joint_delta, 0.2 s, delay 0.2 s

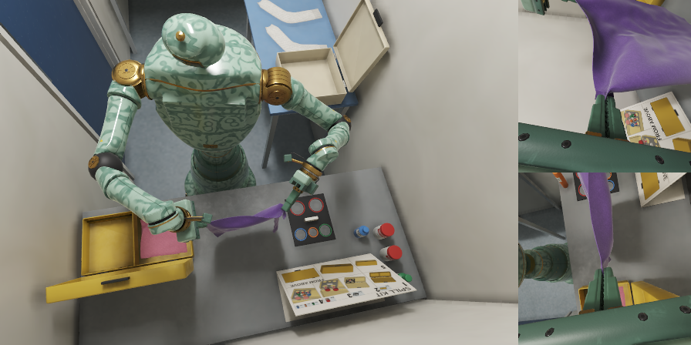R joints 90 11 -63 71 136 -122 0, 509 11 366, -12 37 -92, 97 23 -4, 2. L joints 14 57 12 135 94 -74 -79, 456 275 385, 74 -51 -43, -21 43 -88, 2. Torso joints 383. Base. Camera 704 124 1304, -37 6 -93, 0 100 7

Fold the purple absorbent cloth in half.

R558466460462496469545498 L447412508513340507657498
